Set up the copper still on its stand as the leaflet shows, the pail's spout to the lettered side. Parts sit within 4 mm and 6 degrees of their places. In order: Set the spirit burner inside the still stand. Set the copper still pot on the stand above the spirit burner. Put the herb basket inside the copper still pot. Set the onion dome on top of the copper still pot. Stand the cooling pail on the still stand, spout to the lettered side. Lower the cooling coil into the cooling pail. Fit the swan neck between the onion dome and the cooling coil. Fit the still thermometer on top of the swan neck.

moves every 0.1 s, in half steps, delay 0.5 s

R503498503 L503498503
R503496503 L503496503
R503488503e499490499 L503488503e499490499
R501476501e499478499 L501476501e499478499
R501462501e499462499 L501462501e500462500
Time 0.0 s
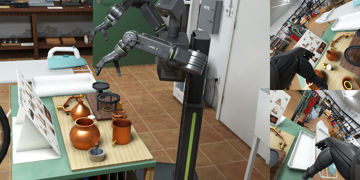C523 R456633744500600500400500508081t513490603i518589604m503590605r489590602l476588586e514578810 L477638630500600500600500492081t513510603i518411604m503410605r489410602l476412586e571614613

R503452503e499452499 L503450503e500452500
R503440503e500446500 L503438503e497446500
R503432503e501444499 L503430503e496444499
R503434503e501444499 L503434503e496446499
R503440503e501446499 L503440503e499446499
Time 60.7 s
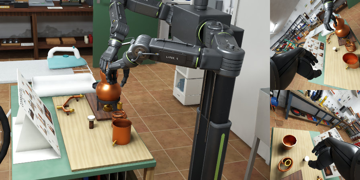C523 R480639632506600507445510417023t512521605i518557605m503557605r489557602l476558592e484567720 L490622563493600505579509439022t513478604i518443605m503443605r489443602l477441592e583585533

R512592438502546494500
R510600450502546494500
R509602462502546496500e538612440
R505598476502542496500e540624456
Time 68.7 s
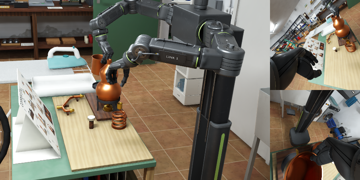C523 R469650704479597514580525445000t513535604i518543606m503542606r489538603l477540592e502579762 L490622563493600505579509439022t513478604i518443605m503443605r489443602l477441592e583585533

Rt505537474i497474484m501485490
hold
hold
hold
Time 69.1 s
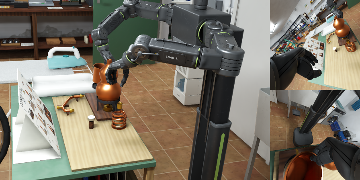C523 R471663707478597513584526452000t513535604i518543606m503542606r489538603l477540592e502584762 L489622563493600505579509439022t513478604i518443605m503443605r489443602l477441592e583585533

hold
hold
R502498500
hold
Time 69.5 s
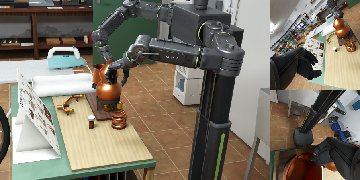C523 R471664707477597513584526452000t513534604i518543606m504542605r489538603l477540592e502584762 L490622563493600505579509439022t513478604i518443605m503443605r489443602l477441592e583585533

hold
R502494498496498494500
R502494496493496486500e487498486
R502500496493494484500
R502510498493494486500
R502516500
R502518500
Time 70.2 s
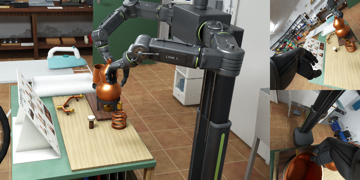C523 R471664707478597513584526452000t513534604i518543606m504542605r489538603l477540592e502584762 L489622563493600505579509439022t513478604i518443605m503443605r489443602l477441592e583585533

R502518502500500500500
R504516500
hold
hold
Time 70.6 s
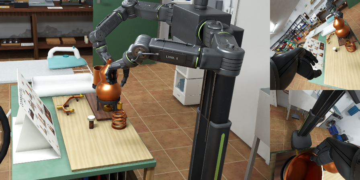C523 R471664706485599508587517454000t513534604i518543606m504542605r489538603l477540592e500584760 L489622563493600505579509439022t513478604i518443605m503443605r489443602l477441592e583585533

R502500502
hold
hold
hold
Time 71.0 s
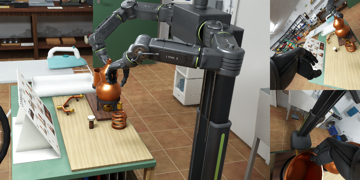C523 R471668706486599507587516454000t513534604i518543606m504542605r489538603l477540592e500586759 L489622563493600505579509439022t513478604i518443605m503443605r489443602l477441592e583585533

hold
R502502502500500500500t502521490i498486494m500492496
Rt501500500i500499500m500499500
Rt500499500i500501500m500501500r500501500l500501500
Rt500499500i499502500m501502500r500502500l500502500
Rt500499500i500505501m501503500r500503500l500503500
Rt500499499i500505500m501503500r500504500l500504500
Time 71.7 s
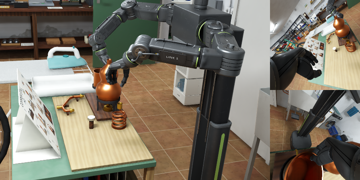C523 R471668706486599508587516454000t513534604i518543605m504542605r489538603l477540592e500586759 L490622563493600505579509439022t513478604i518443605m503443605r489443602l477441592e583585533

Rt500492500i500512499m500510500r499515501l499513501
Rt500491500i500516499m500510500r500512500l500513500
R502498500t500494501i500512498r501508499
Ri500504499m500504500r501505499l501505499
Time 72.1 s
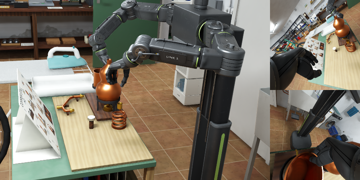C523 R471668706486599508587515454000t513531604i518543606m503543605r489539602l477541592e500586759 L490622563493600505579509439022t513478604i518443605m503443605r489443602l477441592e583585533

Ri500498500l500503500
Rl500502500
R502486502
R502466502
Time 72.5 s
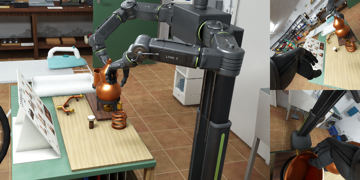C523 R471668706486599508587516454017t513524604i518555605m504553605r489552603l476553592e499586759 L489622563493600505579509439022t513478604i518443605m503443605r489443602l477441592e583585533

R504440500500504500500t499495500i500505500m500505500r500505500l500505500
R506420498500512498500t499492500i500508500m500508500r500508500l500508500
R514408493500524498500e521468523 Le496500498
R525408485498534496500
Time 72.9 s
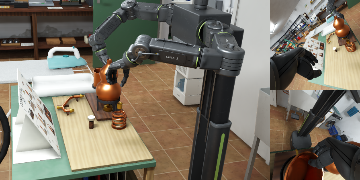C523 R471668706486599508587516454020t513523605i518555605m504555605r490555602l477557592e499586759 L490622563493600505579509439022t513478604i518443605m503443605r489443602l477441592e583585533

R541418472498544496500
R557434462496548496500
R572452451496550496500
R588468443496550496500
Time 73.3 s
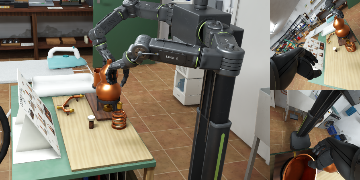C523 R472658706487599508586515451030t512518605i518561605m504561605r490561602l477563592e501584761 L489622563493600505579509439022t513478604i518443605m503443605r489443602l477441592e583585533

R598482434496550496500
R599492426494550496500
R593500418494550496500e496498496
R581504411494550496500e475492479
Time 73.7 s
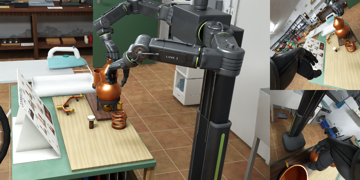C523 R478646701490599510572514431035t512515605i518563605m504563605r490563602l477565592e507580766 L489622563493600505579509439022t513478604i518443605m503443605r489443602l477441592e583585533

R562504406494550496500e457482464
R544504398492550498500
R524502393492548498500
R504504388490548498500
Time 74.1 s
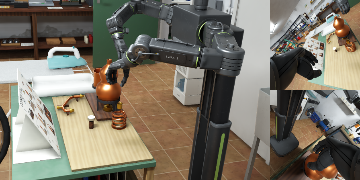C523 R493643690494599510549512414035t512515605i518563605m504563605r490563602l477565592e511580770 L490622563493600505579509439022t513478604i518443605m503443605r489443602l477441592e583585533

R486506384492548498500
R471510381492550500500
R464518385492550500500
R462530395492550502500
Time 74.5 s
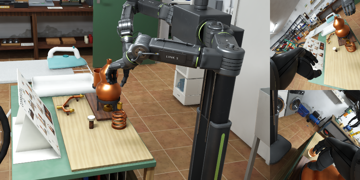C523 R502643675498600510523510403035t512515605i518563605m504563605r490563602l477565592e506578765 L489622563493600505579509439022t513478604i518443605m503443605r489443602l477441592e583585533

R467546411492550502500
R471562427492550504500
R478578443492550504500
R482592457492552504500e492590440
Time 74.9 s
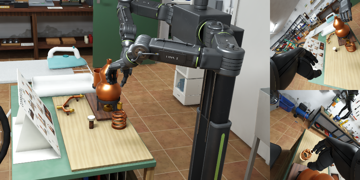C523 R500645656501600507495507400035t512515605i518563605m504563605r490563602l477565592e493577750 L489622563493600505579509439022t513478604i518443605m503443605r489443602l477441592e583585533

R489598470494548504500e500592452
R493598482494542504500
R498578492496532504500
R502548498
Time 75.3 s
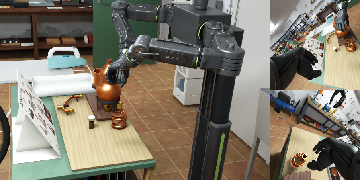C523 R494652641502600504468504405035t512515605i518563605m504563605r490563602l477565592e486584734 L490622562493600505579509439022t513478604i518443605m503443605r489443602l477441592e583584533

hold
R502508502
hold
hold
